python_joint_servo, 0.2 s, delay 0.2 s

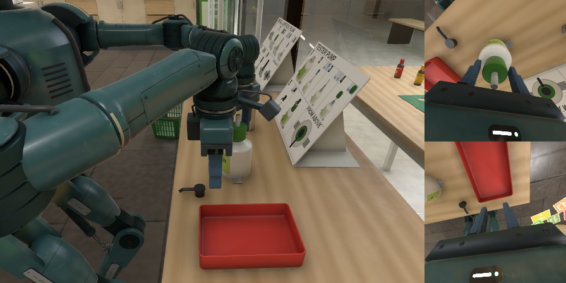R joints 95 54 -84 104 -85 98 -129, 451 -248 1000, 0 1 -100, -1 -100 -1, 34. L joints 90 10 -87 71 89 -93 -164, 520 13 947, -1 1 -100, 71 71 -1, 60. Torso joints 369. Base. Camera 430 -680 1317, 3 86 -50, 100 -3 0
right.servo_j([1.650, 0.939, -1.469, 1.818, -1.477, 1.714, -2.244])
right.gripper.move(0.034)
left.servo_j([1.564, 0.175, -1.524, 1.234, 1.559, -1.622, -2.867])
left.gripper.move(0.060)
torso.move(0.369)
base.move(0.000, 0.000, 0.000)

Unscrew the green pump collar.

left.servo_j([1.559, 0.178, -1.518, 1.242, 1.546, -1.624, -2.672])
left.gripper.move(0.037)
